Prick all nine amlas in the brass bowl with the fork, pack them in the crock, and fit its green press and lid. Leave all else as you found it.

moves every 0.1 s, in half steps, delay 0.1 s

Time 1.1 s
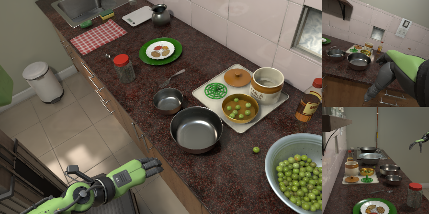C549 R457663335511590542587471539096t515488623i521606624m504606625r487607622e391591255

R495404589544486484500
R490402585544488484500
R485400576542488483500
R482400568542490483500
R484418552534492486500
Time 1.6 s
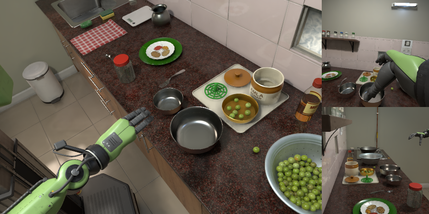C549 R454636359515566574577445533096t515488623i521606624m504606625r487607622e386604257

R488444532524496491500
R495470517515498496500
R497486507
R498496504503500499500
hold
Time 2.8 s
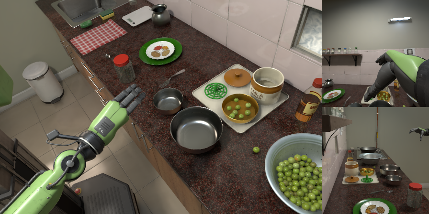C549 R452625366517552584572436525096t515488623i521606624m504606625r487605622e384614261

Ri502500500m502500500r503447447
Rr502475456
Rr501495477
Rr500499493
Rt500501500i500499500m500499500r500500494
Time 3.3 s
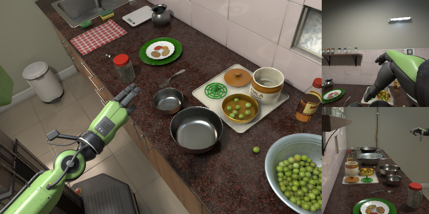C549 R452625366517552584572436525096t515488623i524605624m506606625r490540572e384614261

R504502495494496498500t500509501i500488501m500491500r500501496
R512508488487490494500t500511501i500485501m500488500
R523516471474482489500t500515501i500486500m500488500
R536522452461476483500t500513500i500489500m500488500
R543524436452470484500t500513500i500488500m500488500
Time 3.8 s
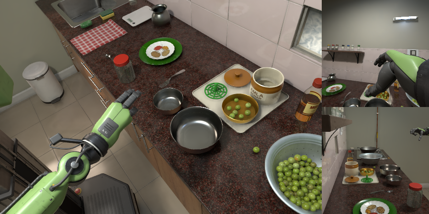C549 R454627362513559580567436537079t515499624i524591625m506595625r490540566e389605258

R546524428448468484500t500514500i500487500m500488500
R546520424445466487500t500513500i500488500m500488500
R546516422444466489500t500511500i500493500m500488500
R546514422442464493500t500508500i500495500m500489500
R550512424441462496500t500502500i500496500m500495500
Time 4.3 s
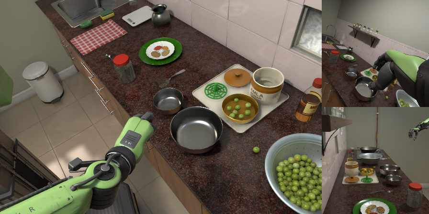C549 R466634342504588547542456580042t515518624i524574625m506577625r490540566e407567260

R552512429444462500500t500502500i500497500m500497500
R554512436447464501500t500503499i500497499m500498499r500500499
R546512454459470504500t501512498i499494499m500493498r500500497
R531508472472478503500t500504500i500498500m500498500r500500499
R520506484486488503500t501508498i500496499m500496499r500500498
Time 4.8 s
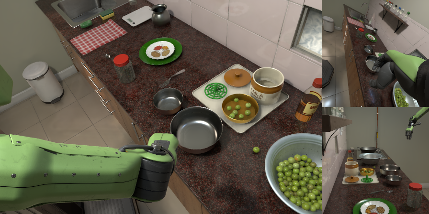C549 R479637322497600501511499599028t515525624i524568625m506569625r490540565e428544283

R508500491494496499500t499494501i500504501m500504501r500500502
R502500496498498499500
R500500500498500499500i500504501
hold
hold
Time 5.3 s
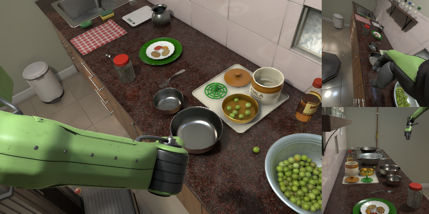C549 R481638320496600494505506600031t515524624i523570625m506570625r490540566e431543288

hold
B501500503
B504500511
B509500523
B514500535
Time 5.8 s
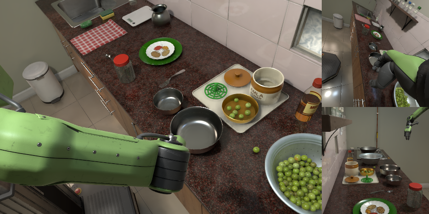C549 R482638321496600494504506600032t515523624i523570625m506571625r490540566e433543290

B518501546
R504502506 B521501556
B524501563
R498498504 B527502569
B529502575
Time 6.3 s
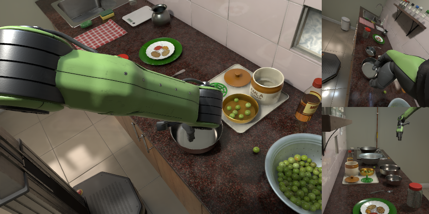C549 R498638352497600494487506599032t515523624i523570625m506571625r490540566e454543311

B530502578
B531502579
B531502580
B530502578
B529502575
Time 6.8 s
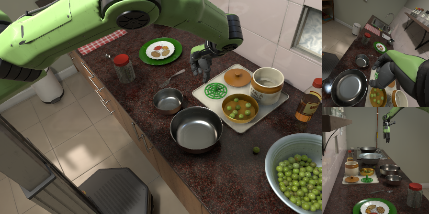C549 R511638405499600493459506591032t515523624i523570625m506571625r490540566e480543354

B527502570
B525502564
B522502555
B518501545
B514501535
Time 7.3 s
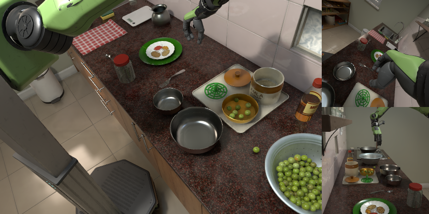C549 R509638454501600492438506578032t515523624i523570625m506571625r490540566e492543397

B510501524
R499498493 B505501513
B501501509
R501500494 B500501519
R499498497 B500501538
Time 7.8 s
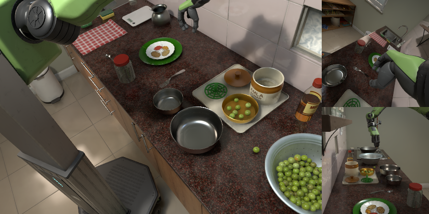C549 R506638469501600493431506572032t515523624i523570625m506571625r490540566e494543410

B500501553
R496500509 B500501560
B500501557
B500501547
B500501529
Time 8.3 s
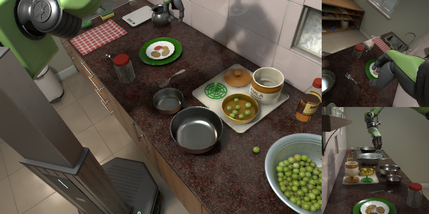C549 R491638492503600493420506559032t515523624i523570625m506571625r490540566e490543432

hold
R504500495
hold
hold
hold
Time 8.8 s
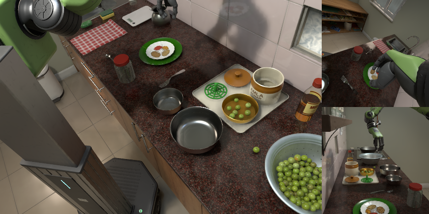C549 R486638497503600493417506555032t515523624i523570625m506571625r490540566e488543438

hold
R500500500
R500506500e500506500
R500516500e500516500
R500524500e500526500
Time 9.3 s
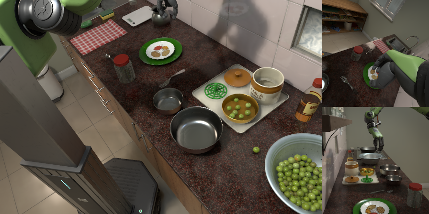C549 R487639497503600493417506555032t515523624i523570625m506571625r490540566e488544438

R500532500e500534500
R499540502e500538500
R497548501e500544500
R500554500e499548502
R500552500e500548500
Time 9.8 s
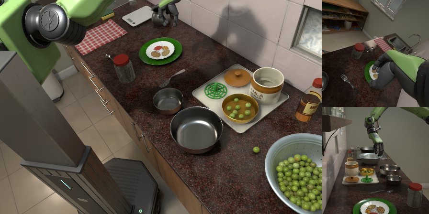C549 R486648497503600493417506555032t515523624i523570625m506571625r490540566e488553438

R499548502e500546500
R499546502e500544500
R499544502e500544500
R499544502e500544500
R499548502e500546500
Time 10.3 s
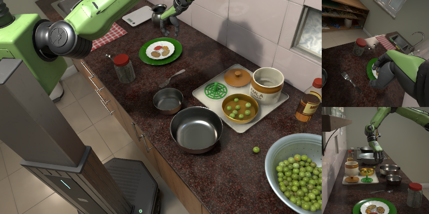C549 R486662497504600493417507555032t515523624i523570625m506571625r490540566e488566439

R500550500e500546500
R500548500e500546500
R499546502e500546500
R499546502e500544500
R499546502e500546500
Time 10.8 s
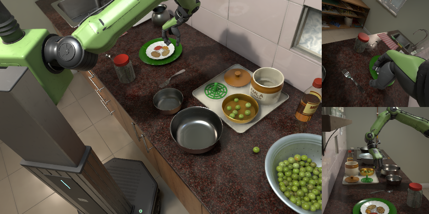C549 R486674497504600493417507555032t515523624i523570625m506571625r490540566e488578439

R499546502e500546500
R501544503e500544500
R501546503e500546500
R499546502e500546500
R500546500e500546500
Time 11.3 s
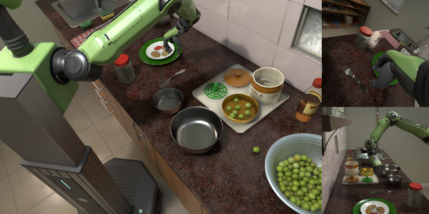C549 R487687497504600493417507555032t515523624i523570625m506571625r490540566e488591439

R500548500e500546500
R499548502e500546500
R499548502e500546500
R499546502e500546500
R499542502e501544498
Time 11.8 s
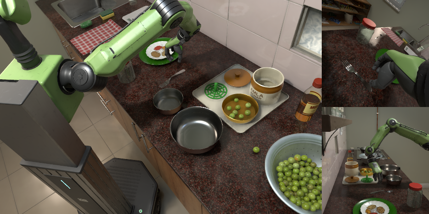C549 R486699497504600493417507555032t515523624i523570625m506571625r490540566e488603439

R499534502e499542497
R500526500e499534497
R500518500e501520498
Re502510501
hold
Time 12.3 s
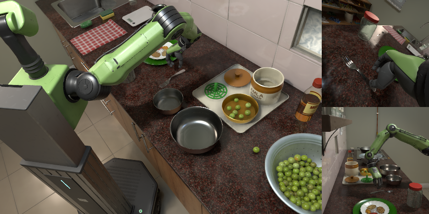C549 R486708497503600493417506555032t515523624i523570625m506571625r490540566e488612438

hold
hold
R499510497500502500500
R500520496501504498500
R499532493503506497500
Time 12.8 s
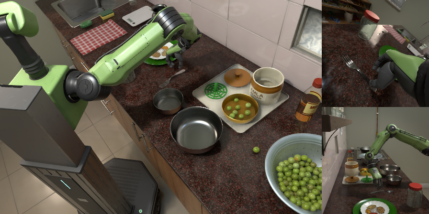C549 R486709497503600493417506556032t515523624i523570625m506571625r490540566e488613438

R498538490503506497500
R499534493503506497500
R500522496502504496500
R499512497
R498506499501502498500
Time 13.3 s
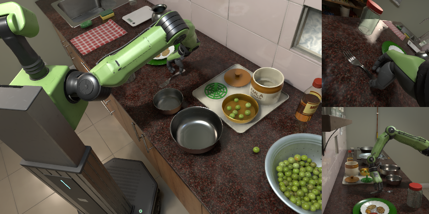C549 R486717496506600495420507560032t515523624i523570625m506571625r490540566e490616437

hold
hold
R500500500
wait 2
R502504501500504500500
R502510501501508498500
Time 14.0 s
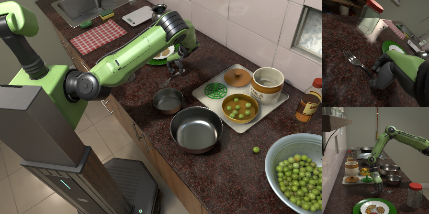C549 R486717496506600496421508561032t515523624i523570625m506571625r490540566e490616437

R500512500499510497500
R500510500498510499500
R500510500501508498500
R500510500501508498500
R502510501
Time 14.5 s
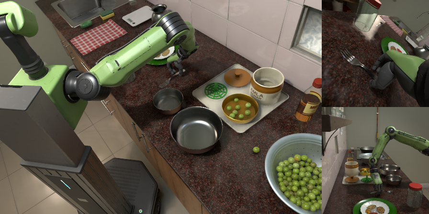C549 R486719496507600495426509567031t515523624i524569625m506571625r490540566e491617436

Ri500502501
Ri500503501
hold
Ri500504501m501500501
R504506502500498500500
R504502502500496500500i500505501
R502500501i500505501
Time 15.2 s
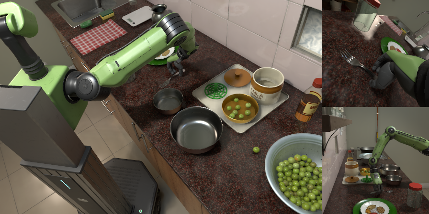C549 R486719496507600495426508567031t515523624i524569625m507570625r490540566e491617436

R502500501498498499500
hold
hold
R500500500500496500500
Rm499500499
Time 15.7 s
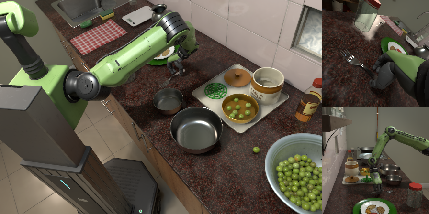C549 R487719496507600495426509566033t515523624i523572626m507570626r490540566e491617437

R500500500500496500500i501500500
hold
hold
R499498502i500498500
hold
hold
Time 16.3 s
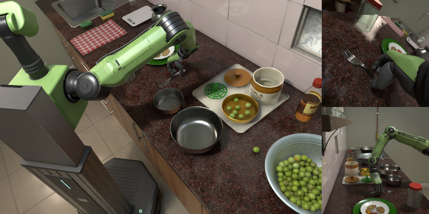C549 R487719496507600495424509564033t515523624i524572626m506570625r490540566e490617437

hold
R500500500t501504500i497492500m498492501
Ri497484495m498484493
Ri498484495m499484493
Ri499484494m500485492
Rt500501500i499487495m501487493
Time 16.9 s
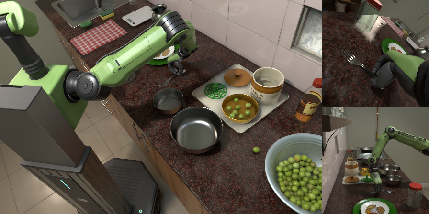C549 R487719496507600495424509564013t515527624i521555621m504555619r490540566e490617437

Ri499488495m501488493
Rt500502500i499487493
Rt500504500i499487492
Rt501507499i499487491
Rt502512498i500489492
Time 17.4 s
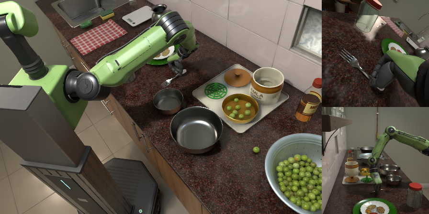C549 R487718496507600495424509564000t515525625i520538614m505541612r490540566e490617437

Rt501505499i499500500
Rt500501499i500504503
Ri500505504
Rt501500500i501505503
Rt500499500i503523510m500518511
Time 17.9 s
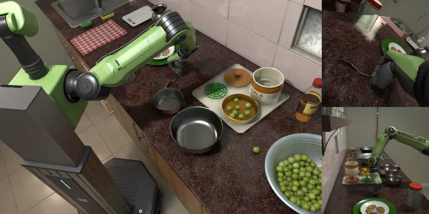C549 R487719496507600495424509564000t515528624i520539615m505541611r490540566e490617437

R502494501499498502500t500496500i503529510m499525513
R503490503i503525508m500525511
R505490509501502498500m502514505
R510494513502504496500
R513496516502506494500
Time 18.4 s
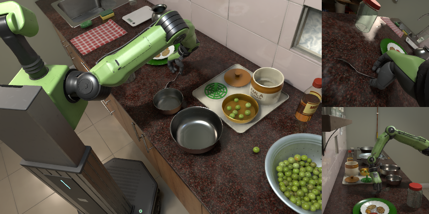C549 R488717497508600495424509565029t515525624i523568625m505568625r490540566e490616437

R513500516501506492500
R510500513501504492500
R504502506
R499502502501502498500
hold
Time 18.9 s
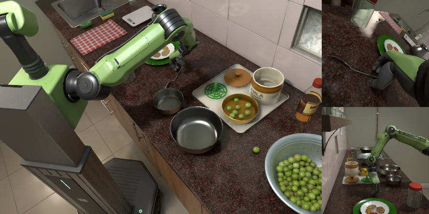C549 R490717500513599496427512567030t515524624i523569625m506569626r490540566e489615439

hold
hold
R499506502501502498500t500504500i500496500m500494499
R499512502
R498512499499502497500i500496500m500495500
R500508500499502497500t500503500i500496500m500496500
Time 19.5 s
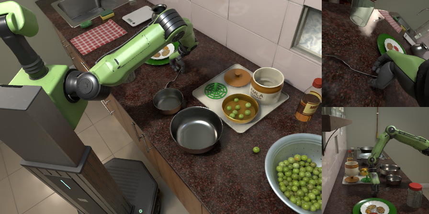C549 R490718500514599496428513569024t515527624i523566625m506565625r490540566e489616439

Rt500503500i500496500m500496500
Ri500496500m500495500
Rt499503500i500496500m500495500
R500504500t499503500i500496500m500496500
Rt500503500i500496500m500495500
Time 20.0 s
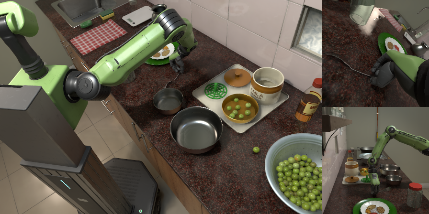C549 R490719500515599496429514569014t515530624i523560625m506559625r490540566e489616440

Rt500504500i500496500m500495500
Rt500504500i500496500m500495500
Rt500504500i500496500m500496500
Rt500504500i500496500m500499499
Rt500501500i500498500m500499499
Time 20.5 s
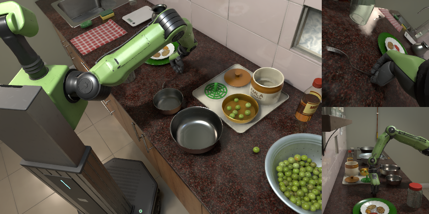C549 R490719500515599496429514569003t515535624i523554625m506553626r490540566e489616440

Rt501504498i500500499m500497498r500500499
Rt501508497i499499499m500494498r500500497
hold
Rr500500497
Ri500498499m499497498r500500497
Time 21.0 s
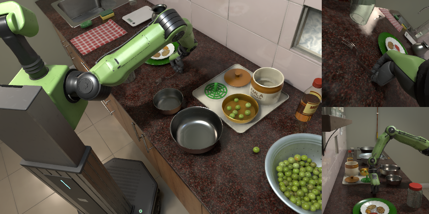C549 R490719500515599495429514569000t515538623i523552624m507550625r490540564e489616440

hold
R500498500t500508498i500496499m499496498r500500497
R500492500503498503500t501514495i499493497m499493496r500501497
R500480500504496506500t501517494i498492497m499491496
R501466498507492509500t501518493i498491496m499491495r500501498
